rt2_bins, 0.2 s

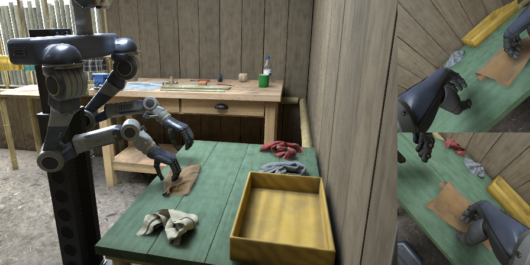R 336 -29 22, 2 6 -100, 95 31 3, 27, tips 15 26 124, 21 68 125, 4 68 126, -12 69 122, -28 70 109. L 332 176 68, 24 -9 -97, -95 19 -26, 30, tips 15 -24 124, 21 -69 126, 4 -69 125, -13 -70 122, -28 -72 109. Base. Camera 776 -1149 580, -26 92 -30, 97 26 -2

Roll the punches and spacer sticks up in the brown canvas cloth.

0 128 127 124 128 128 128 182 128 128 128 128 128 128 128 128 128 128 128 128 128 128 128 128 128 128 128 128 128 175 128 128 128 128 128 128 128 128 128 128 128 128 128 128 128 128 128 128
